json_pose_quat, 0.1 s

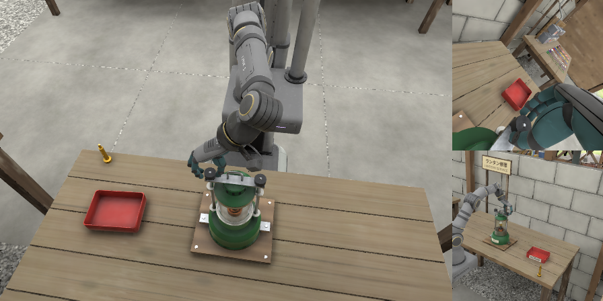R 550 -61 291, 0 1 -100, 12 -99 -1, 27, tips 13 20 105, 18 58 106, 3 59 105. Base. Camera 907 44 868, -59 -11 -80, -15 99 -2
{"arm": {"position": [0.550, -0.061, 0.291], "rotation": [0.005, -0.998, -0.062, -0.003], "gripper": 0.027, "thumb": [0.013, 0.020, 0.105], "index": [0.018, 0.058, 0.106], "middle": [0.003, 0.059, 0.105]}, "base": [0.000, 0.000, 0.000]}

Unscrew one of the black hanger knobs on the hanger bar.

{"arm": {"position": [0.549, -0.061, 0.291], "rotation": [-0.003, -0.991, 0.136, 0.001], "gripper": 0.008, "thumb": [0.013, 0.023, 0.105], "index": [0.018, 0.053, 0.106], "middle": [0.003, 0.054, 0.105]}}
